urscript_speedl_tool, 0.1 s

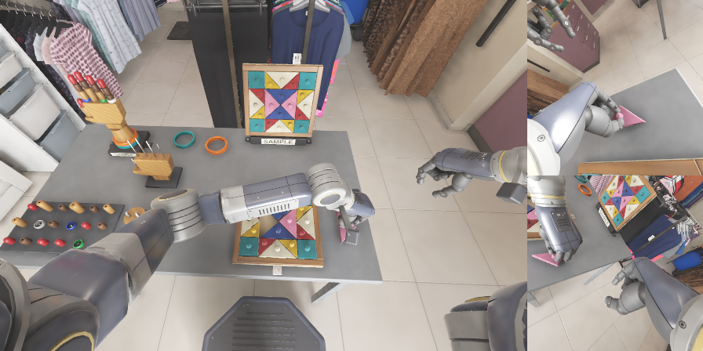R 399 467 295, 0 100 0, -54 0 84, 15, tips 15 26 124, 15 68 125, 7 44 75, -10 40 66, -21 39 60. L 234 591 254, 0 100 -1, -98 0 -20, 3, tips 15 -31 124, 16 -56 126, 7 -43 73, -10 -40 65, -21 -39 58. Base. Head 2 55. Camera 618, 0 82 57, 100 0 0

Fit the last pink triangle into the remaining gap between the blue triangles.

speedl(in_tool([0.000, 0.000, 0.000, 0.00, 0.00, 0.00]), a=5) # right
rq_move(216) # right
set_thumb([0.000, 0.000, 0.000]) # right
set_index([0.000, 0.000, 0.000]) # right
set_middle([0.000, 0.000, 0.000]) # right
set_ring([0.000, 0.000, 0.000]) # right
set_little([0.000, 0.000, 0.000]) # right
speedl(in_tool([-0.001, 0.007, -0.083, 0.00, 0.00, 0.00]), a=5) # left
rq_move(255) # left
set_thumb([0.001, -0.010, 0.002]) # left
set_index([0.003, 0.010, 0.005]) # left
set_middle([0.000, -0.001, -0.015]) # left
set_ring([0.000, 0.000, -0.013]) # left
set_little([0.000, 0.000, 0.000]) # left
set_base([0.000, 0.000, 0.00])
set_head([0.00, 0.00])
